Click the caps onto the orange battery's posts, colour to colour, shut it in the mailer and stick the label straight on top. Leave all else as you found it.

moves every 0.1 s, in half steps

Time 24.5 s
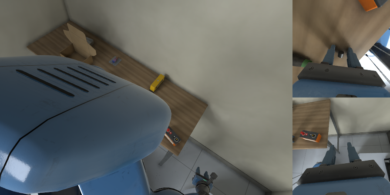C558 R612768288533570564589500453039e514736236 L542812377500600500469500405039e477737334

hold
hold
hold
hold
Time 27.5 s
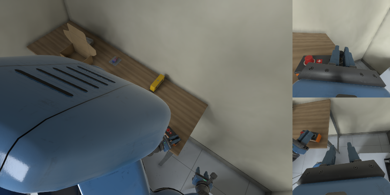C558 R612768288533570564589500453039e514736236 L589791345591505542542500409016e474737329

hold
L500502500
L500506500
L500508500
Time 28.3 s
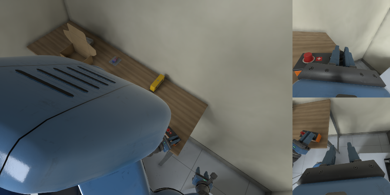C558 R612768288533570564589500453039e514736236 L589794345591505542542500409016e477737328

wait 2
L499500499
hold
L499508499
L499518499
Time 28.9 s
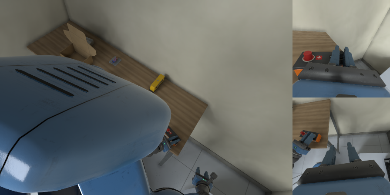C558 R612768288533570564589500453039e514736236 L589795345591505542542500409016e478737328

L500520500
L500526500
hold
L500526500
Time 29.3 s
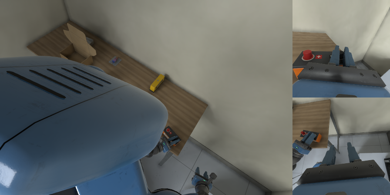C558 R611768288534569564589500454039e514736236 L589795344590502543543500410016e482737328

L499526499496502507500
hold
hold
L500514500
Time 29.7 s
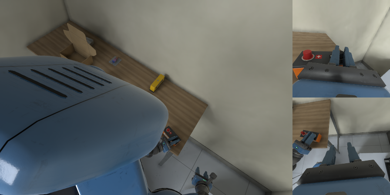C558 R611768288534570564589500454039e514736236 L589795344590502543543500410016e482737328

L500506500497502509512
L500504500
hold
hold
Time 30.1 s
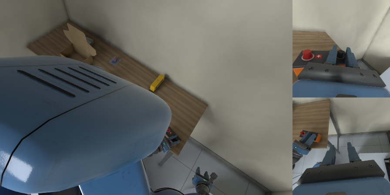C558 R612768288533570564588500453039e514737236 L589796344591505542542500409028e479737328

L500496500499500501511
L499484501
L499472501499502501540
L500464503499510510540
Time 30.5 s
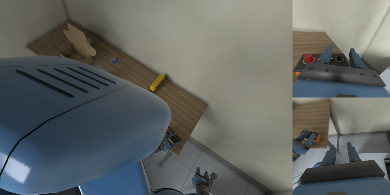C558 R612768288533570564589500453039e514736236 L589792345591507540540500409061e475737329

L500462503503522520531
L499464501506534525500
L496468502508540527500
L494476506511540529500
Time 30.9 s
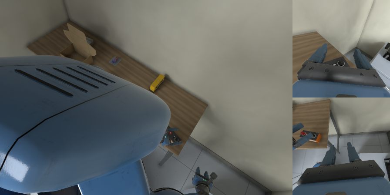C558 R612768288533570564589500454039e514736236 L588784346596524517515510402085e461737329

L494486506512542534500
L493492504514546535500
L493496504515548536500
L490504507515550539500
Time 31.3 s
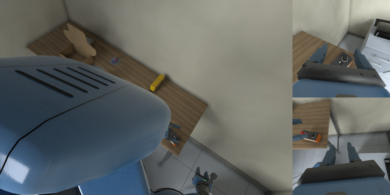C558 R612768288533570564589500453039e514736236 L587783347587549489477520405085e461737326

L485508510515552542500
L482512510511556546500
L480516512507560551500
L480514512502552547500
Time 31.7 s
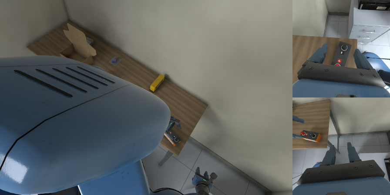C558 R612768288533570564589500453039e514736236 L583785350555575463434511426085e477737333

L483510512498540540500
L490506504498524526500
hold
hold
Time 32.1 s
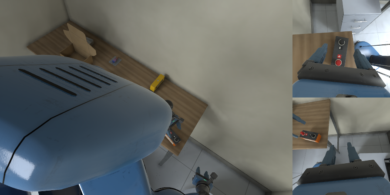C558 R612768288533570564589500453039e514736236 L581786351537582456423500436085e489735339

hold
L499500499
hold
L500514500
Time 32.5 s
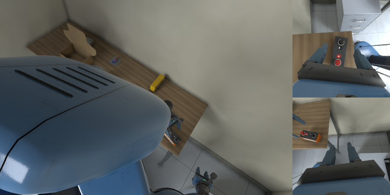C558 R612768288533570564589500453039e514736236 L581787351537582456423500436085e489735339

L500544500500502500500
L499566499
L499566499
L500552500
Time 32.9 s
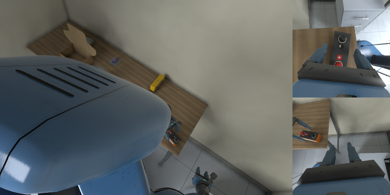C558 R612768288533570564589500453039e514736236 L581800351536582455423500437085e490735340

L500534500
L500520500
hold
hold
L499498499500500500460
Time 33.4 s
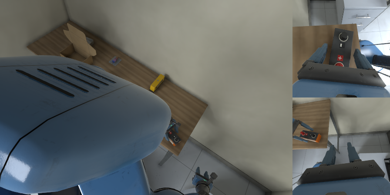C558 R612768288533570564589500453039e514736236 L581804351537582455423500437085e491734341

L499500499500500500460
L500500500500500500460
L500500500500500500460
L500500500500500500460
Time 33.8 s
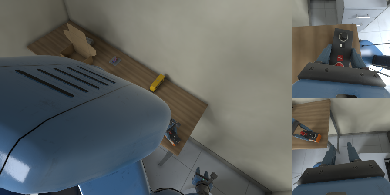C558 R612768288533570564589500453039e514736236 L581804351537582455423500436059e491734341

L499500501500500500490
L500496500500500500490
L500478500500500500490
L500452500
L503422497500502500500
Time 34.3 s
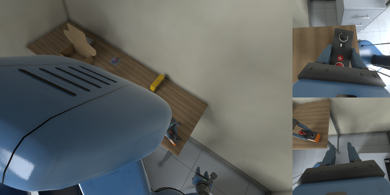C558 R612768288533570563589500453039e514736236 L581799351536582456423500436059e490735340

L503400491500506500500
L507390484500510497500
L509392479499514499500
L509408481499514499500
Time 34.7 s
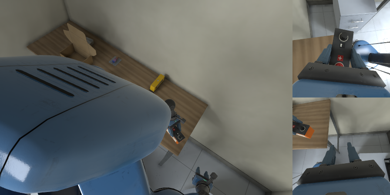C558 R612768288533570564589500453039e514736236 L581778348533582454419500442059e491735340

L508426486499512499500
L504456490
hold
L499494499
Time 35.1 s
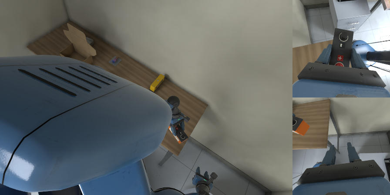C558 R612768288533570564589500453039e514736236 L583768346530582451416500446059e494734341

hold
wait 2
B500501500
B499503501
B499506502
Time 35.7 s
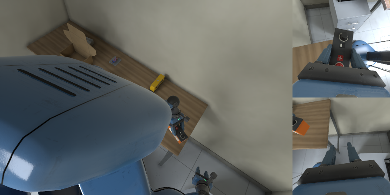C558 R612768288533570564589500454039e514736236 L582768346530582452416500446059e493734341

B498510503
B497514503
B497517504
B496520505
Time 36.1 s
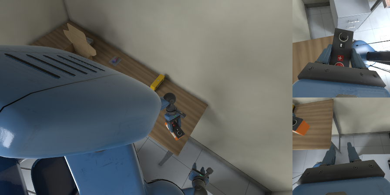C558 R607768295532570564589500455039e510736241 L577768352531582452416500445059e488734345

B495524506
B495527507
B495530508
B494532509
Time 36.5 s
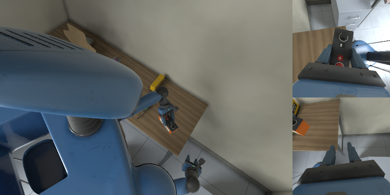C558 R598768307531570565590500457039e503736250 L566768364532582453418500443059e479734354

B492535509
B492538510
B492541511
B491543512
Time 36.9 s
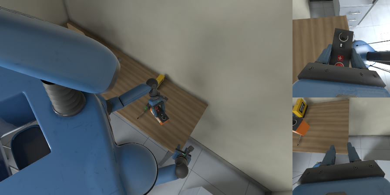C558 R584768323529570566591500460039e492736263 L551768379534582454420500441059e464734366

B491545512
B491547512
B490549513
B489551514
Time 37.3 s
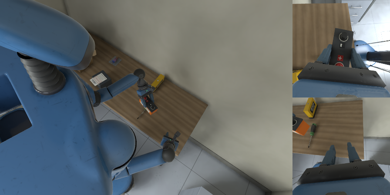C558 R567768343526570567593500463039e477736278 L532768397535582455422499438059e446734380

B489553514
B489554514
B489555514
B489556515
